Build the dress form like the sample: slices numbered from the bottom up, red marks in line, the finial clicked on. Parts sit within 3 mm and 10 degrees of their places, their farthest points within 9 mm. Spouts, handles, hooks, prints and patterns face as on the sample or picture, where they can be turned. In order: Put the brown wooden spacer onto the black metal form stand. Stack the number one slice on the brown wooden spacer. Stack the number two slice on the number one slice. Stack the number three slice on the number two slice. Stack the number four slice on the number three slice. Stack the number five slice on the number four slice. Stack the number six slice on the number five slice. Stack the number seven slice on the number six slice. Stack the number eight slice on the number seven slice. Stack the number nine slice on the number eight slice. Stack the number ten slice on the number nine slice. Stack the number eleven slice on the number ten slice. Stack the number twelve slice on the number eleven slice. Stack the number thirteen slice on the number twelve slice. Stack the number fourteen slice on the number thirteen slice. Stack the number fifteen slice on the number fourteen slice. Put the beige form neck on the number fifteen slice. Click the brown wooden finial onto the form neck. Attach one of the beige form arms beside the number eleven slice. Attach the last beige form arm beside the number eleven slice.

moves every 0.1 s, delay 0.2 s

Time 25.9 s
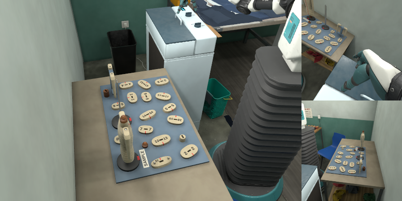C543 R556658620506598480405500470072t515488623i515605624m506544574r490540566l479539560e642644610

hold
hold
B501498505
B503494514
B506490524
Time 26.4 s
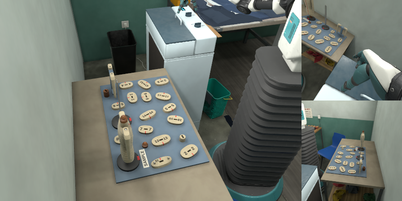C543 R556658620506598480405500470072t515488623i515605624m506544574r490540566l479539560e643644611

B509486533
B511482541
B513479550
B515476558
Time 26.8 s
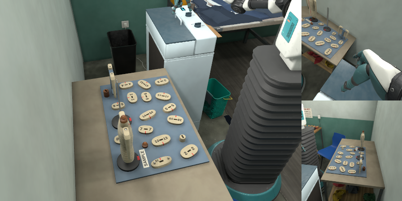C543 R545658616507598481407500463072t515488623i515605624m506544574r490540566l479539560e634644613

B517474565
B519471571
B521469576
B522468579
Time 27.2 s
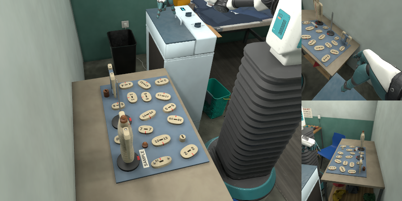C543 R519658603511598482415500448072t515488623i515605624m506544574r490540566l479539560e609644615

B523466583
B523466585
B523466585
B523465586
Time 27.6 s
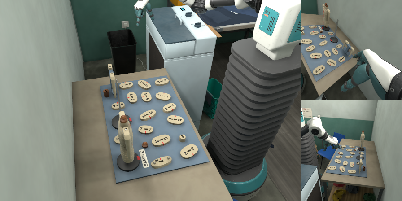C543 R488658580515598485429500429072t515488623i515605624m506544574r490540566l479539560e574644612

B523466584
B522467581
B521468578
B519470573
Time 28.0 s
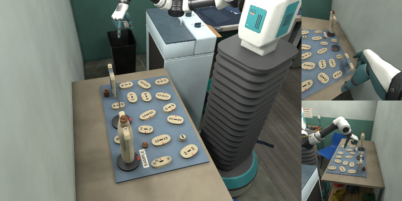C543 R463658547518598489448500414072t515488623i515605624m506544574r490540566l479539560e539644600

B518473568
B516475561
B514478554
B512481546
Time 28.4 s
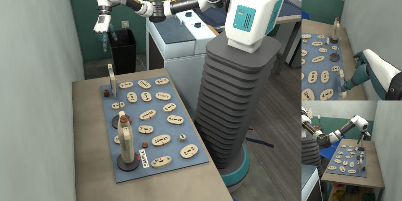C543 R448658516520598493467500406072t515488623i515605624m506544574r490540566l479539560e511644582

B510485537
B508487529
B505492519
B502496509
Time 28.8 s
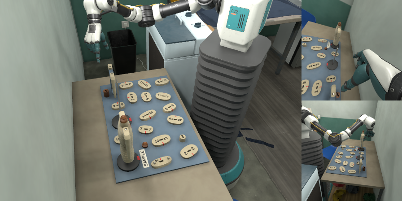C543 R443658497520598496479500402072t515488623i515605624m506544574r490540566l479539560e495644568

hold
hold
hold
hold
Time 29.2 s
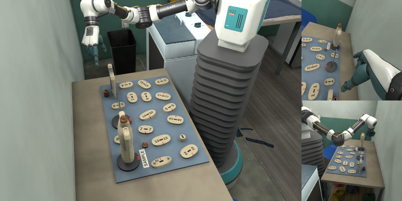C543 R442658491520598496482500402072t515488623i515605624m506544574r490540566l479539560e491644564

hold
R498507503
R496515508
R493528513500499499500
